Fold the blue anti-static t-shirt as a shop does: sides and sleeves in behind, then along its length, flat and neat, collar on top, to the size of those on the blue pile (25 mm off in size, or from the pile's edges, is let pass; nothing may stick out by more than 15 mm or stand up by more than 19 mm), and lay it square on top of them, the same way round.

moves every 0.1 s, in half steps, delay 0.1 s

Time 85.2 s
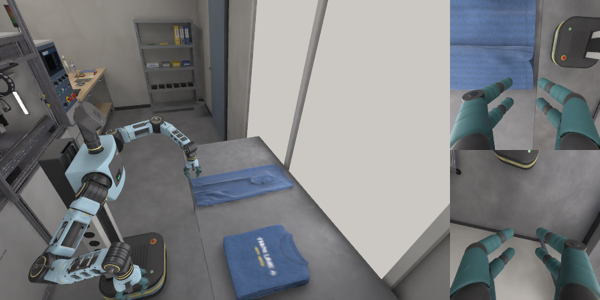C534 R418707336500600500586500551034t518475631i519525631m481525631r481475631e348682343 L447725518500600500404500472038t519527631i519473631m481473631r481527631e387652562

hold
hold
R500504506502498500500
R505512516506494500500
R511524525512488499500e510518506
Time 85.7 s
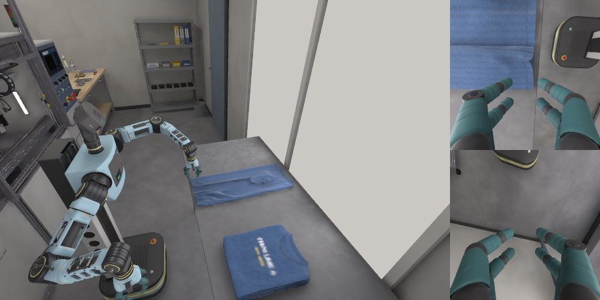C534 R419707336500600500586500552034t518475631i519525631m481525631r481475631e348682343 L447725518500600500404500472038t519527631i519473631m481473631r481527631e387652562

R518536539518482497500e517530511
R527548553524476497500e523540515
R536556570530470495500e529544519
R544560590534464492500e537548524
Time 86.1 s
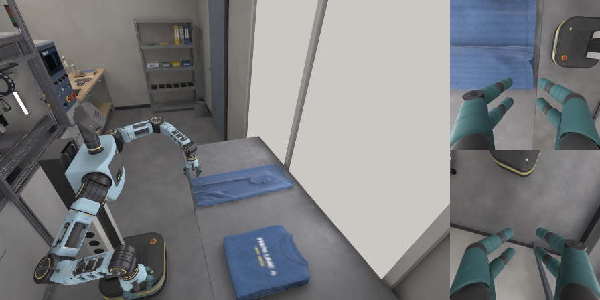C534 R422713342500600510580494559034t518475631i519525631m481525631r481475631e351686344 L447725518500600500404500472038t519527631i519473631m481473631r481527631e387652562

R551560610538458490500e546552530
R559560631541450486500e554556535
R564554655545444484500e564556541
R569544677545438480500e574554546
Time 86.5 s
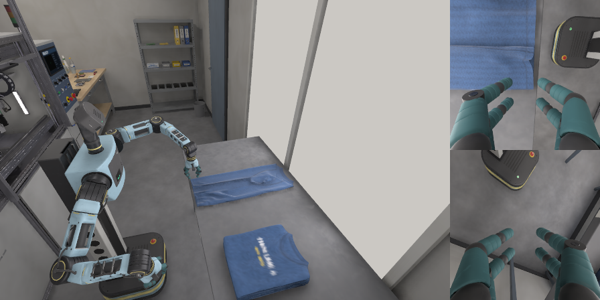C534 R431724360500595531563476574034t518475631i519525631m481525631r481475631e358695349 L447725518500600500404500472038t519527631i519473631m481473631r481527631e387652562

R568530697547432476500e585550554
R565514713547426472500e595544561
R555496728544422468500e601532567
R544480734542418464500e610520571
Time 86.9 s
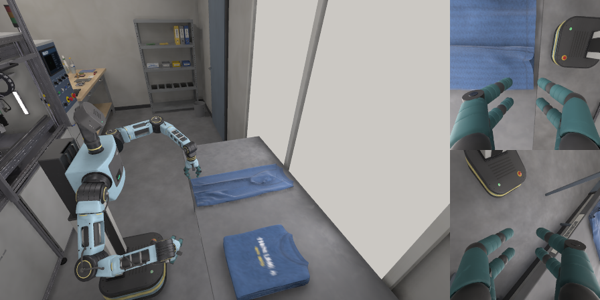C534 R443730393493584554527450582034t518475631i519525631m481525631r481475631e373703358 L447725518500600500404500472038t519527631i519473631m481473631r481527631e387652562

R530466737538414460500e614504572
R511458732534414458500e616490574
R495452721528412457500e614472576
R480454701522414455500e610456575
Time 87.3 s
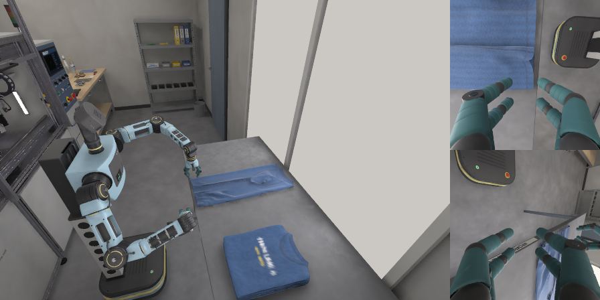C534 R449726434478573564474432569034t518475631i519525631m481525631r481475631e393705370 L447725518500600500404500472038t519527631i519473631m481473631r481527631e387652562

R471460678514416455500e606440573
R465470652506420454500e598428569
R466482624500424454500e587418566
R473494593494428454500e577408560
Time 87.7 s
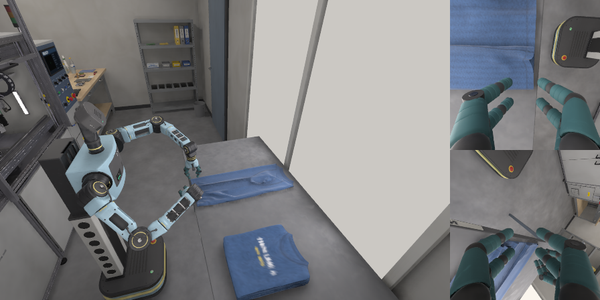C534 R445719467465575556429440536034t518475631i519525631m481525631r481475631e412696383 L447725519500600500404500472038t519527631i519473631m481473631r481527631e387652562

R483504565488434455500e567400555
R500512538482440455500e554398549
R517514513478448457500e544398544
R532514494476456459500e534400538
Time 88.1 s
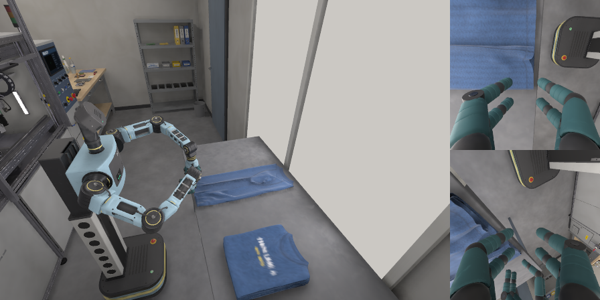C534 R442720480468588536407464504034t518475631i519525631m481525631r481475631e424679393 L447725519500600500404500472038t519527631i519473631m481473631r481527631e387652562

R543510480476462463500e523404529
R553506469476468465500e515414525
R556500463476474469500e509420522
R556494461479480473500e507432520
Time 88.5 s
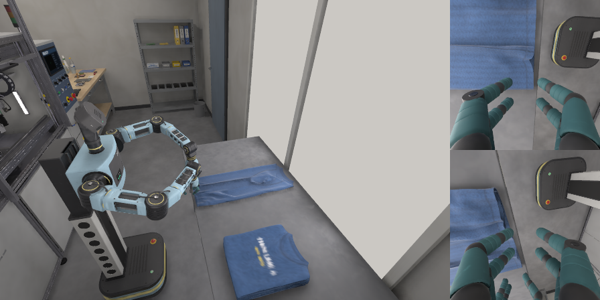C534 R449723478482597516402485484034t518475631i519525631m481525631r481475631e429663398 L447725519500600500404500472038t519527631i519473631m481473631r481527631e387652562

R550490463481484477500e501442516
R542488468485488481500e501454516
R533490474487492485500e498468510
R521492483e498478508
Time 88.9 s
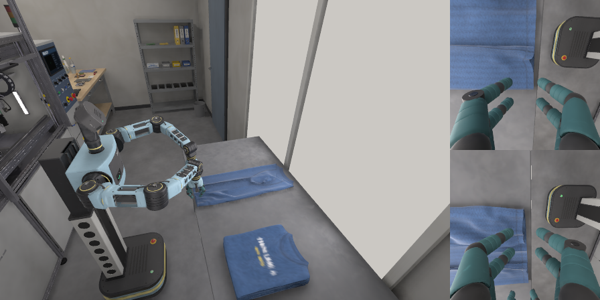C534 R459722471496600504404497474034t518475631i519525631m481525631r481475631e429652401 L447725519500600500404500472038t519527631i519473631m481473631r481527631e387652562

R509496490496498494500e500490508
hold
hold
hold
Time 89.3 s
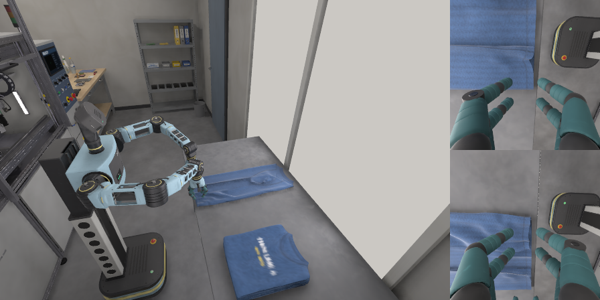C534 R462721469500600500404500472034t518475631i519525631m481525631r481475631e429649402 L447725519500600500404500472038t519527631i519473631m481473631r481527631e386652562

hold
hold
hold
R496500498
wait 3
R502506500t500499500i500501500m500501500r500499500 L502504498i500501500m500501500r500499500
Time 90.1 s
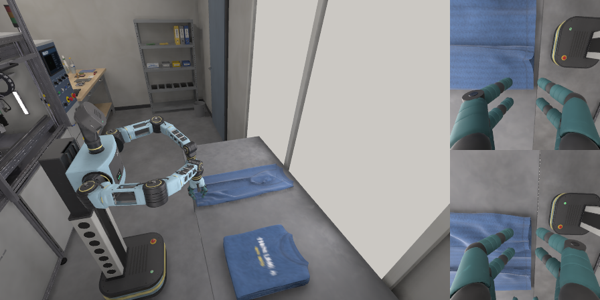C534 R462721469500600500404500472034t518475631i519525631m481525631r481475631e429649401 L447725519500600500404500472038t519527631i519473631m481473631r481527631e386652562

R506514502 L506510498t500496499i500506499m500506499r500494499
R508522504 L510516498t500499500i500501500m500501500r500499500
R510526506 L512520497
R510532506 L512524497
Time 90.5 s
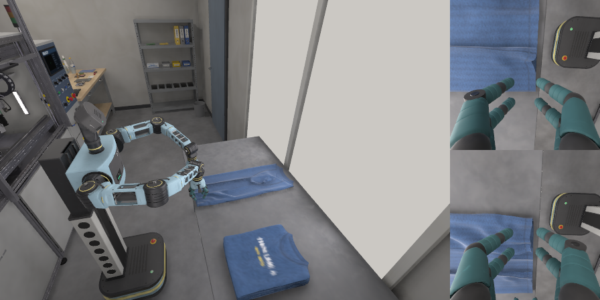C534 R463724469500600500404500472035t518474631i519526631m481526631r481474631e429650403 L449727518500600500404500472033t519525631i519476631m481476631r481524631e387653561

R510534504 L510526498
R506536502500500500500 L506528496
R502536502 L504528496
R500534500 L500528496
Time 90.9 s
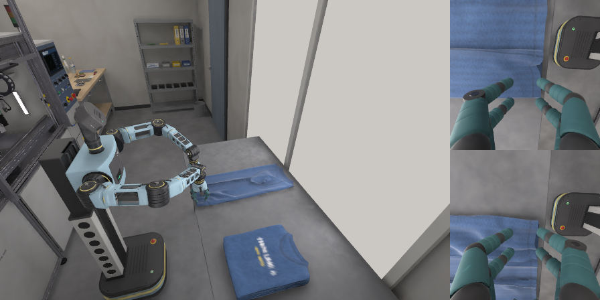C534 R465730470500600500404499472036t518474631i519526631m481526631r481474631e429654405 L451732518500600500404500472035t519526631i519474631m481474631r481526631e389655559

R498534500 L500526498
R498530498 L498524498
R498524500 L498518498
R498514500 L498512500
